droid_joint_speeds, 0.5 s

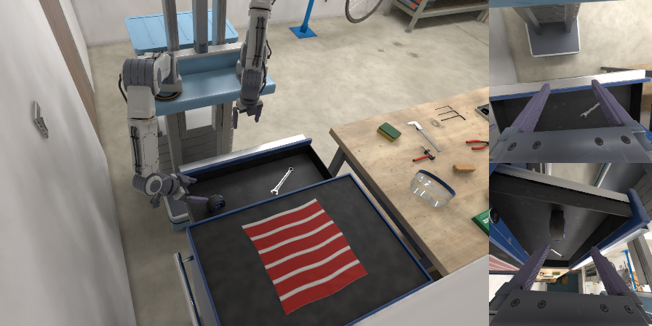R joints 20 54 98 40 62 -147, 671 -177 122, -16 66 -73, -98 -16 7, 80. L joints -27 12 134 0 46 27, 497 73 228, -19 10 -98, 1 100 10, 80. Torso joints 824. Camera 1247 -330 1028, -55 31 -78, 39 92 9

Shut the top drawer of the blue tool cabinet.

[0.06, -0.49, 0.33, -0.70, -0.11, 0.60, 0.01, -0.03, 0.76, 0.08, 0.01, -0.69, 0.01, 0.00, 0.000]
